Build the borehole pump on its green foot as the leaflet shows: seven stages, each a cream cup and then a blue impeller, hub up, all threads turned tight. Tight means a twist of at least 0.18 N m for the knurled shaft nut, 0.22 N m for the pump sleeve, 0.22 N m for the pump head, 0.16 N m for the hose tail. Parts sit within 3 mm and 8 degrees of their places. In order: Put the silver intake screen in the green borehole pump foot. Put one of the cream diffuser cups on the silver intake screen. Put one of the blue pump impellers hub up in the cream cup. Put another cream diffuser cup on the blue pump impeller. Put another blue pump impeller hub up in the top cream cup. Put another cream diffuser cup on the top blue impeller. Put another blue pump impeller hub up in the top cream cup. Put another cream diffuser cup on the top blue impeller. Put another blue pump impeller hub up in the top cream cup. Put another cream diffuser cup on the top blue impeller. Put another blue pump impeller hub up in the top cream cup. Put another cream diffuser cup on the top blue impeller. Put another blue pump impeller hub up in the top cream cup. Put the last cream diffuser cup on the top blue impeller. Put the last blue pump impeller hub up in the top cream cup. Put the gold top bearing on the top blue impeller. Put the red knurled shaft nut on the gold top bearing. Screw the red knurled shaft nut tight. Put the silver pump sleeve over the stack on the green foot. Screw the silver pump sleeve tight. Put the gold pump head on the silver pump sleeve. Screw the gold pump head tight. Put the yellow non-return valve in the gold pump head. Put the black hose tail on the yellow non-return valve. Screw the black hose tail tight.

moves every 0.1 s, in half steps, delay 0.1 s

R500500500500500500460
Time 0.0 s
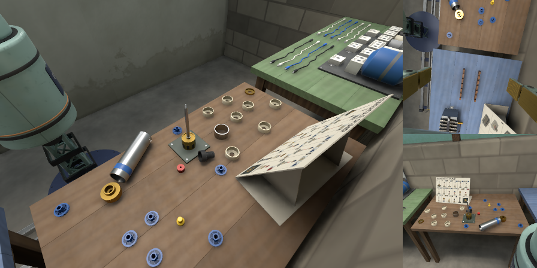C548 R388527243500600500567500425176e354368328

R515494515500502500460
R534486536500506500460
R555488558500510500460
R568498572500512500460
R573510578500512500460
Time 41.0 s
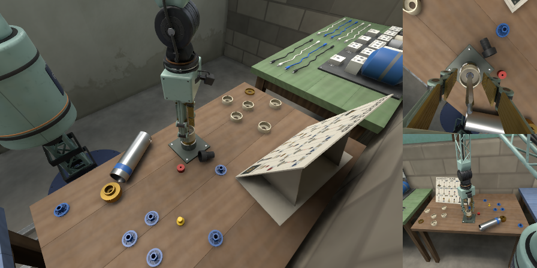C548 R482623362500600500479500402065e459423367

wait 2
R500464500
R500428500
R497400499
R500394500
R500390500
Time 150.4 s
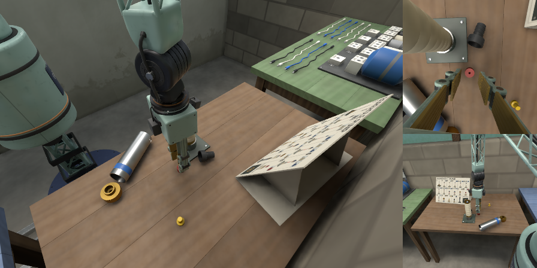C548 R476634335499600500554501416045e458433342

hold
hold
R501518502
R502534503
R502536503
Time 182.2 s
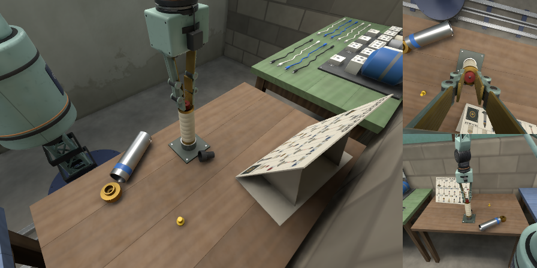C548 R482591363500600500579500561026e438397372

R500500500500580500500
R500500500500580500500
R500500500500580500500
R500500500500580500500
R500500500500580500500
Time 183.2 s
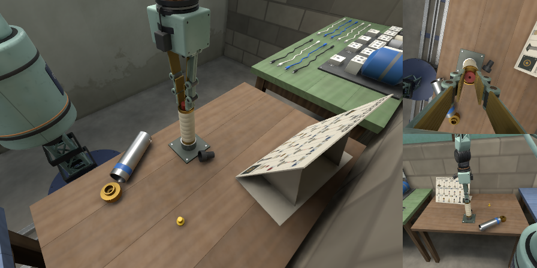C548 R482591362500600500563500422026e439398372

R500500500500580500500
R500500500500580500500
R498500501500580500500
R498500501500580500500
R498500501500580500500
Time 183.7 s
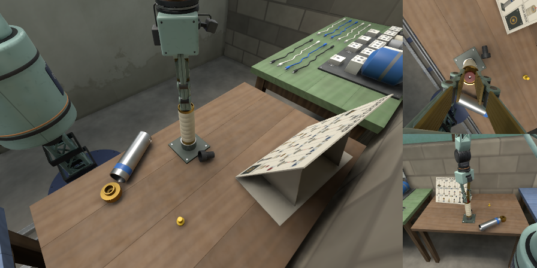C548 R482591362500600500498500400026e439398372

R498500501500580500500
R498500501500580500500
R498500501500580500500
R500500500500580500500
R500500500500580500500
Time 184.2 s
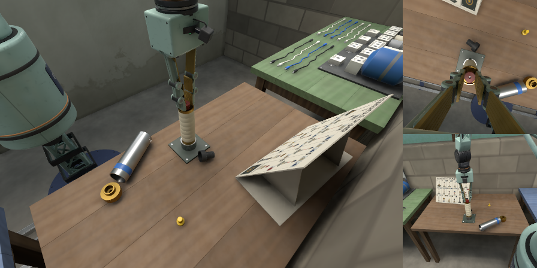C548 R482592362500600500429500430026e438398372

R500500500500580500500
R500500500500580500500
R501500502500580500500
R501500502500580500500
R500500500502580499500
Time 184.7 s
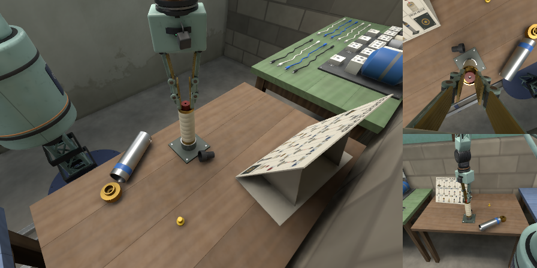C548 R482592362500600499400500499026e439398372

R500500500502580499500
R500500500500580500500
R500500500498580501500
R501500502500580500500
R501500502503580498500
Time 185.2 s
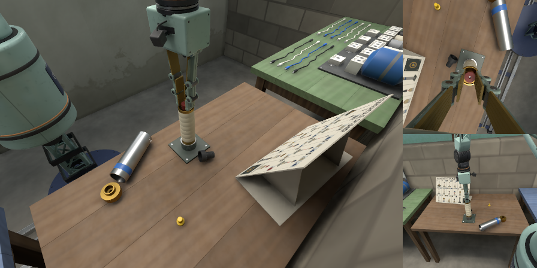C548 R482592362499600499428501570026e439398372

R501500502502580499500
R500500500498580501500
R500500500498568501513
R500500500500538500500
hold
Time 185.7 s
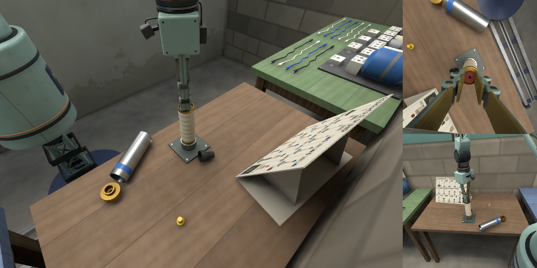C548 R482592362500600499494501600026e439398372

hold
hold
hold
hold
hold
R500500500500466500500
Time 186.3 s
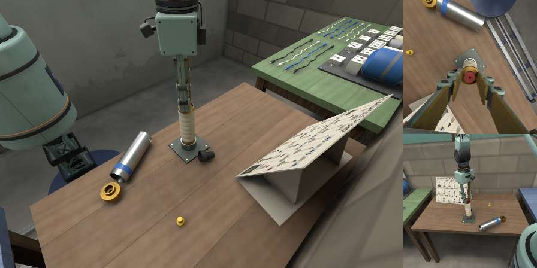C548 R482592362500600500499500600039e439398372

R500500500500432500500
R500500500500420500500
R500500500500418500500
R500500500500420500500
R500500500500420500500
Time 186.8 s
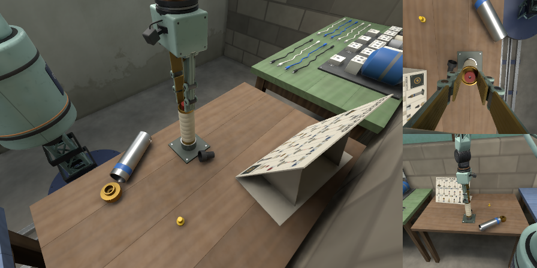C548 R482592362500600500433500574039e439398372

R500500500500420500500
R500500500500420500500
R500500500500420500500
R500500500500420500500
R500500500500420500500
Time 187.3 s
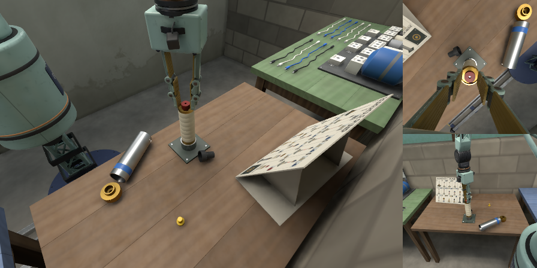C548 R482592362500600500400500506039e438398372

R500500500500420500500
R500500500500420500500
R500500500500420500500
R500500500500420500500
R500500500500420500500
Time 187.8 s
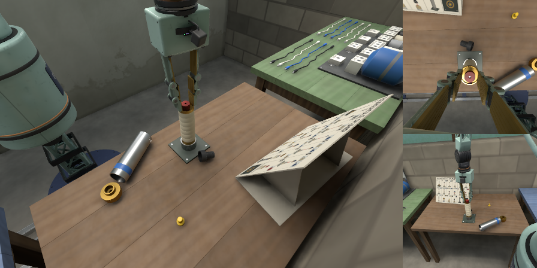C548 R482592362501600500420500441039e438398372

R500500500498420501500
R500500500498420501500
R501500502500420500500
R500500500500420500500
R500500500500418500500
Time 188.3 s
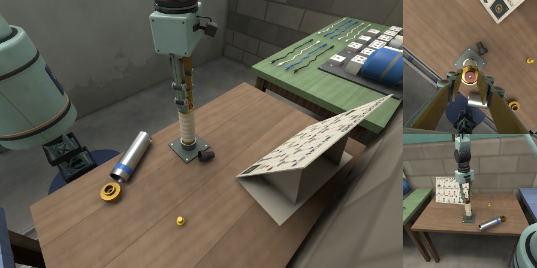C548 R482592362500600500492500400039e438398372

R500500500500420500500
R500500500500420500500
R500500500500420500500
R500500500500420500500
R500500500500420500500
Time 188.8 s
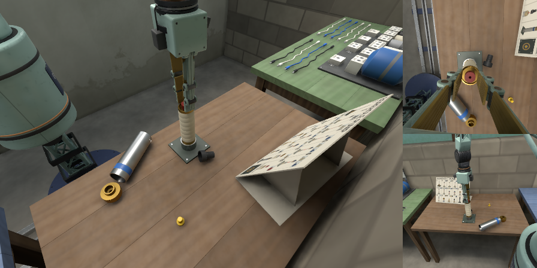C548 R482592363500600500558500419039e438398372

R500500500500420500500
R500500500500420500500
R500500500500420500500
R500500500500420500500
R500500500500420500500
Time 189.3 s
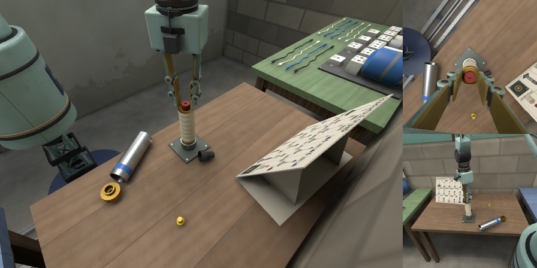C548 R482592363500600500599500483039e438398371

R500500500500420500500
R500500500500420500500
R500500500499420498500
R500502500499420498500
R500500500500420500500
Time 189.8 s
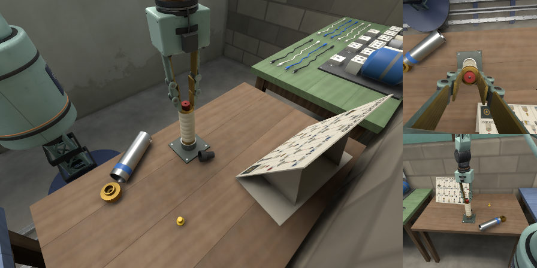C548 R482592363500600500578500563039e439398372

R500500500500420500500
R500500500500430500500
R500500500500462500500
R500500500500490500500
hold
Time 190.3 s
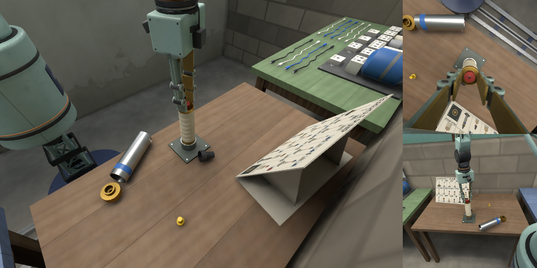C548 R482592363500600500539500592039e439398372

R500500500500500500478
hold
hold
hold
hold
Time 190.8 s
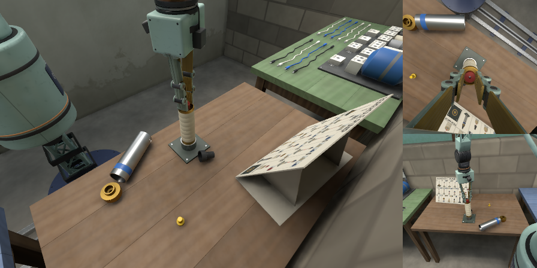C548 R482592362500600500539500592026e439398372

hold
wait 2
R500500500500536500500
R500500500500570500500
R500500500500580500500
R500500500500580500500
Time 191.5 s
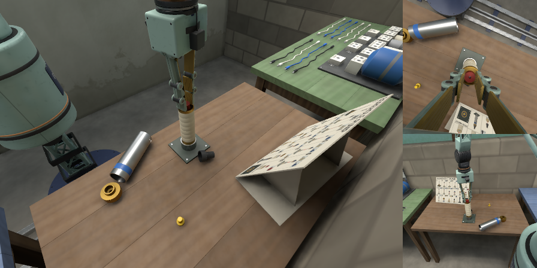C548 R482592362500600500568500574026e439398372

R500500500500580500500
R500500500500580500500
R500500500500580500500
R500500500500580500500
R500500500500580500500
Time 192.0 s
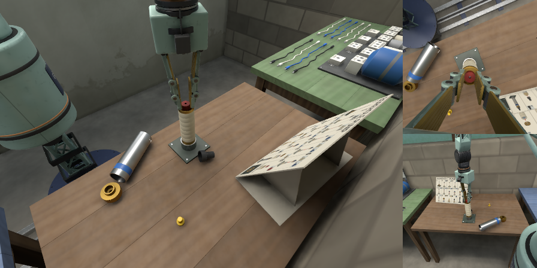C548 R482592362500600500600500505026e439398372

R500500500500580500500
R500500500500580500500
R500500500500580500500
R500500500500580500500
R500500500500580500500
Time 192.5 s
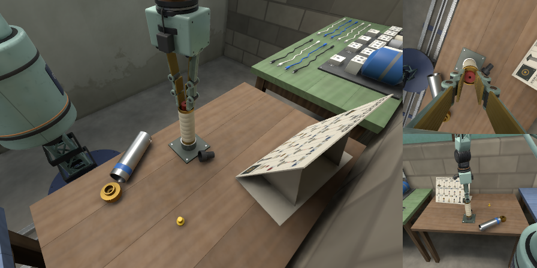C548 R482592362500600500575500434026e439398372

R500500500500580500500
R500500500500580500500
R500500500500580500500
R500500500500580500500
R500500500500580500500
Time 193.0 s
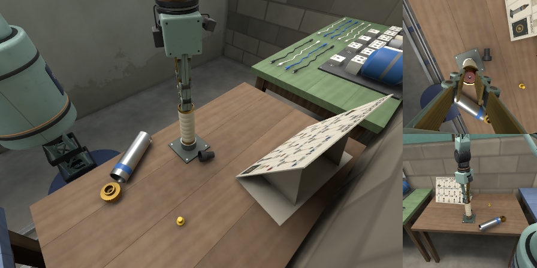C548 R482592362500600500515500401026e439398372

R500500500500580500500
R500500500500580500500
R500500500500580500500
R500500500500580500500
R500500500500576500500
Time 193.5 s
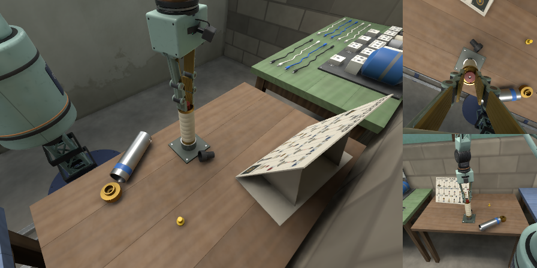C548 R482592362500600500436500423026e439398371

R500500500500570500500
R500500500500558500500
R500500500500548500500
R500500500500542500500
R500500500500542500500
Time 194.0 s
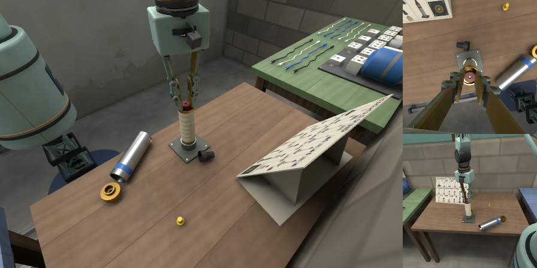C548 R482592362500600500404500471026e439398371

R500500500500542500500
R500500500500542500500
R500500500500540500500
R500500500500540500500
R500500500500542500500
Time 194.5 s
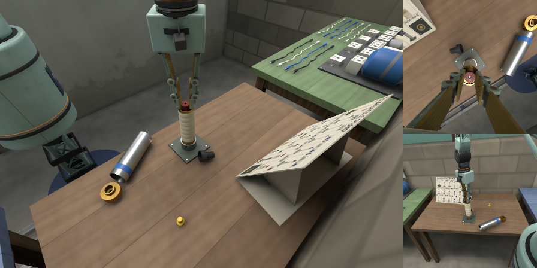C548 R482592362500600500401500511026e439398371

R500500500500542500500
R500500500500542500500
R500500500500542500500
R500500500500542500500
R500500500500540500500
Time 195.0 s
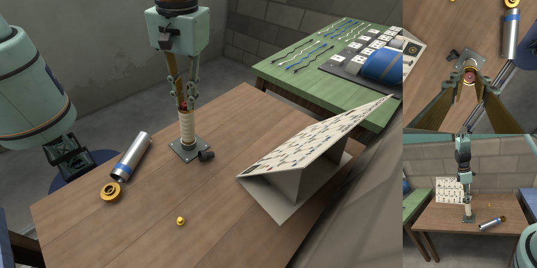C548 R482592362500600500413500550026e439398371

R500500500500526500500
hold
hold
R500500500500516500500
R500500500500532500500
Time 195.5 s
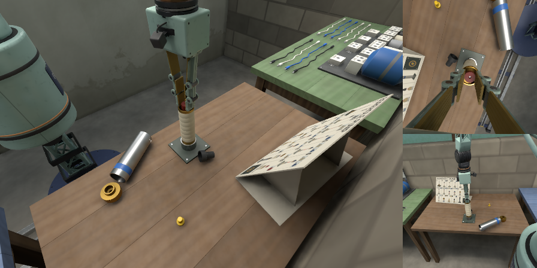C548 R482592362500600500422500563026e439398371

R500500500500538500500
R500500500500536500500
R500500500500522500500
R500500500500508500500
hold
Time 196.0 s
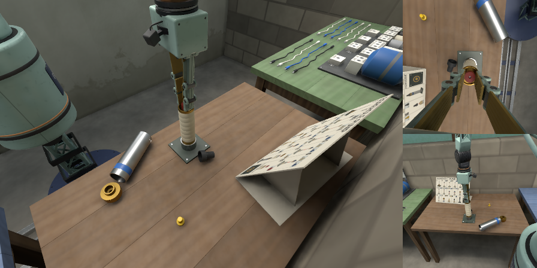C548 R482592362500600500444500583026e439398371

hold
R500500500500512500500
R500500500500526500500
R500500500500530500500
R500500500500530500500
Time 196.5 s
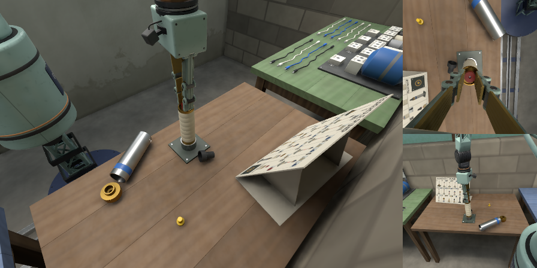C548 R482592362500600500455500589026e439398371

R500500500500530500500
R500500500500528500500
R500500500500518500500
hold
hold
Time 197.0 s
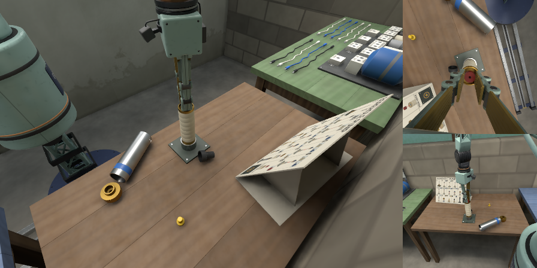C548 R482592362500600500476500597026e439398372

R500500500500512500500
R500500500500526500500
R500500500500532500500
R500500500500528500513
R500500500500518500500
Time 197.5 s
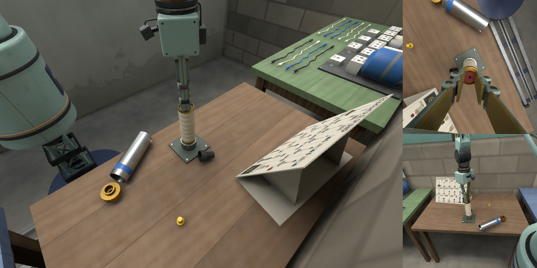C548 R482592362500600500495500600026e439398372

hold
hold
hold
hold
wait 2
R500500500500468500500
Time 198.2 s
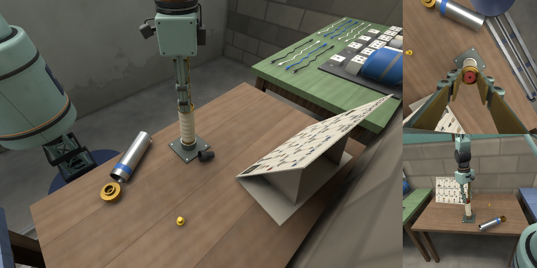C548 R482592362500600500500500600039e439398372

R500500500500434500500
R500500500500424500500
R500500500500424500500
R500500500500424500500
R500500500500424500500
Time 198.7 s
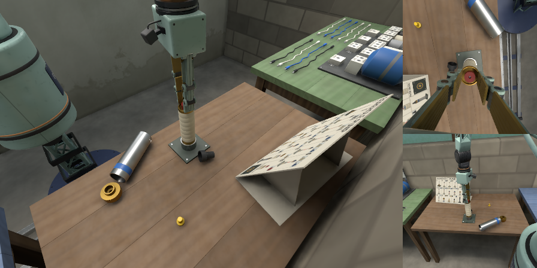C548 R482592362500600500442500582039e439398371

R500500500500426500500
R500500500500424500500
R500500500500424500500
R500500500500430500500
R500500500500458500500
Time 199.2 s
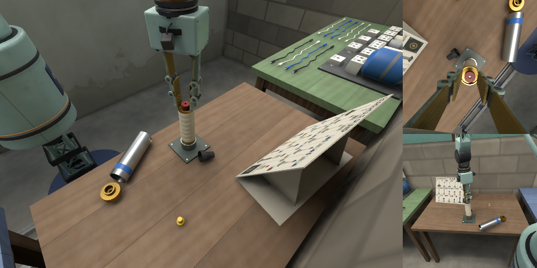C548 R482592362500600500403500523039e439398371

R500500500500486500500
hold
R500500500500502500478
hold
hold
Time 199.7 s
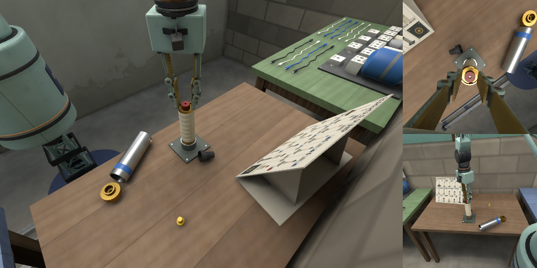C548 R482592362500600500401500511038e439398371

hold
hold
hold
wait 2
R500500500500506500500
R500500500500512500500
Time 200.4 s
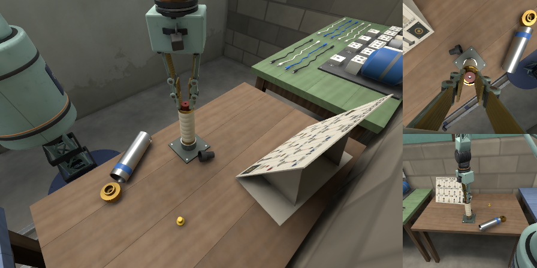C548 R482592362500600500401500511026e439398371

hold
hold
R500500500500500500514
hold
hold
hold
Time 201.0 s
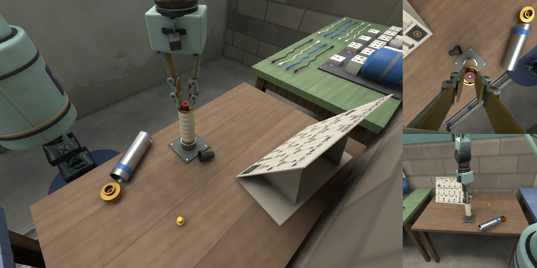C548 R482592362500600500401500516031e439398371

hold
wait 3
R500500500500500500477
hold
hold
hold
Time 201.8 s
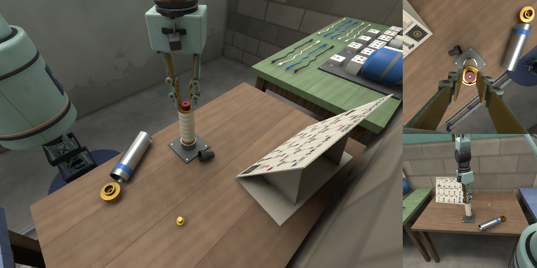C548 R482592362500600500401500516026e439398371

hold
hold
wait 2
R500500500500518500500
R500500500500534500500
R500500500500538500500
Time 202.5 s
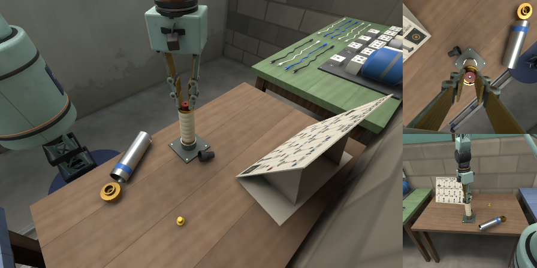C548 R482592362500600500404500529026e439398371

R500500500500538500500
R500500500500540500500
R500500500500536500500
R500500500500522500500
hold
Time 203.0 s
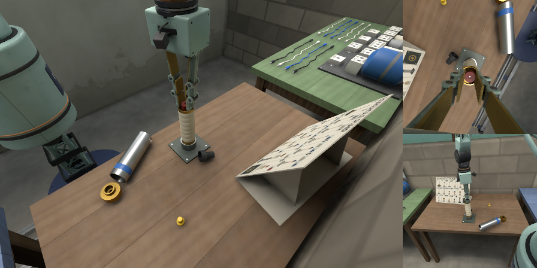C548 R482592362500600500418500557026e439398372

hold
R500500500500514500500
R500500500500528500500
R500500500500532500500
R500500500500532500500
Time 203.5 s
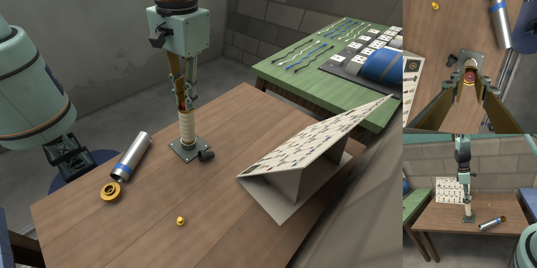C548 R482592362500600500427500568026e439398372

R500500500500532500500
R500500500500532500500
R500500500500534500500
R500500500500532500500
R500500500500522500500
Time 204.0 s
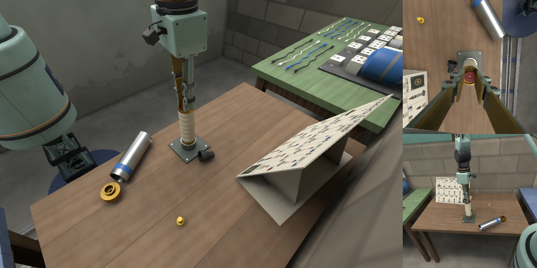C548 R482592362500600500450500587026e439398372

hold
hold
R500500500500502500514
hold
hold
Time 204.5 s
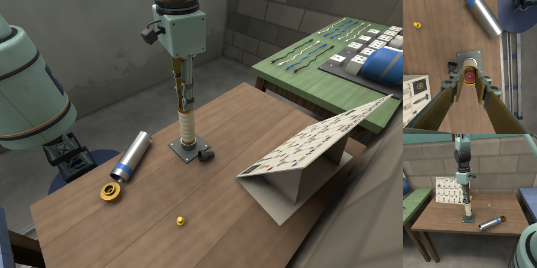C548 R482592362500600500456500590040e439398372

hold
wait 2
R500466500
R496438497500498500540
R480444488505492497540
R466474480510488492540
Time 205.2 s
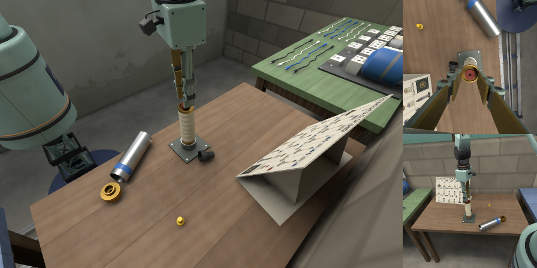C548 R481583362501600500455500589040e431391372

R460486474511486491540
R457490476511484491533
R461502476510486494500
R461512476509488495500
R462512478509488495500
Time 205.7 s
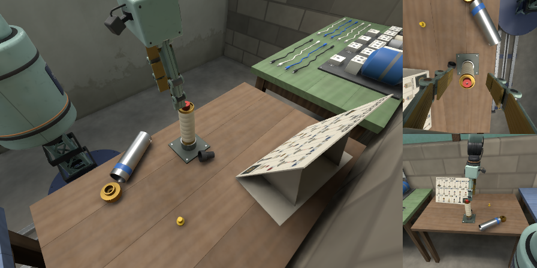C548 R472581356508599509445497583086e424387362

R462512478510486494500
R464516477510486494500
R462518478508488493500
R463520479508488493500
R464520477510486492500
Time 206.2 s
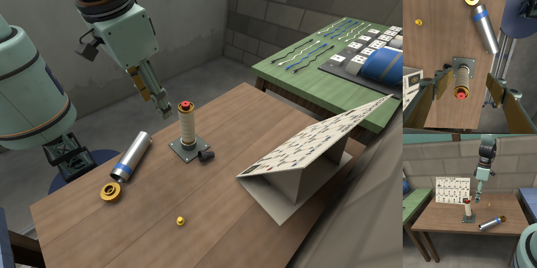C548 R462585350512598518435494576086e421389349

R460526474510484492500
R455532472511484491500
R453534473513484490500
R446542468515480489500
R438554463517474486500
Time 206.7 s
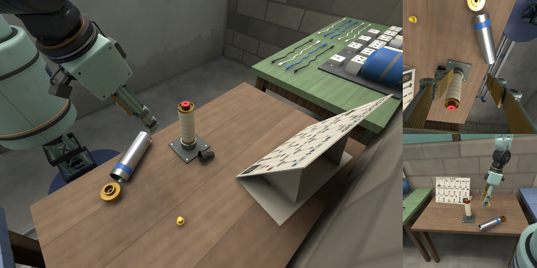C548 R449593342518593532423493563086e418400324

R436566460519472485500
R437570462520474487500
R443576468518474488500
R448580472517474486500
R461578483516476487500
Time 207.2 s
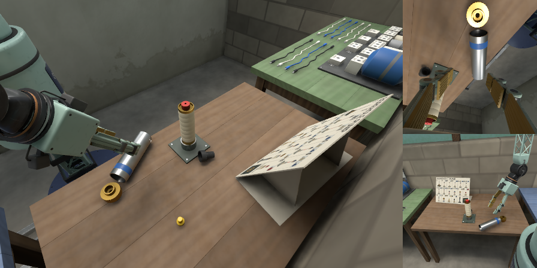C548 R434610333520584551410495543086e414421294

R474570494512480489500
R489548501506486494500
hold
R500500500498500501500
hold
